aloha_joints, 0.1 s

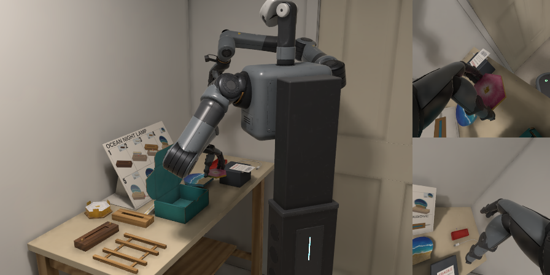R joints 100 34 -68 89 -112 88 -105, 532 100 432, 0 0 -100, 100 0 0, 96, tips 17 -13 122, 29 106 123, 6 107 125, -13 40 67. L joints -30 44 -18 142 41 -58 -25, 330 179 114, 5 1 -100, -55 83 -2, 83, tips 16 5 124, 28 -96 125, 6 -93 125, -14 -43 56. Torso joints 788. Base. Camera -1236 675 762, 92 -27 -29, -29 -96 -2
[-0.519, 0.769, -0.308, 2.479, 0.715, -1.021, -0.445, 0.86, 0.016, 0.005, 0.124, 0.028, -0.096, 0.125, 0.006, -0.093, 0.125, -0.014, -0.043, 0.056, 1.743, 0.597, -1.191, 1.545, -1.952, 1.543, -1.839, 1.00, 0.017, -0.013, 0.122, 0.029, 0.106, 0.123, 0.006, 0.107, 0.125, -0.013, 0.040, 0.067, 0.788, 0.000, 0.000, 0.000]

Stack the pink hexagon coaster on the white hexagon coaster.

[-0.518, 0.749, -0.294, 2.497, 0.717, -1.057, -0.447, 0.70, 0.017, -0.014, 0.125, 0.027, -0.087, 0.126, 0.006, -0.086, 0.124, -0.013, -0.043, 0.056, 1.743, 0.597, -1.191, 1.546, -1.952, 1.543, -1.839, 1.00, 0.017, -0.013, 0.122, 0.029, 0.106, 0.124, 0.006, 0.107, 0.125, -0.013, 0.040, 0.068, 0.788, 0.000, 0.000, 0.000]
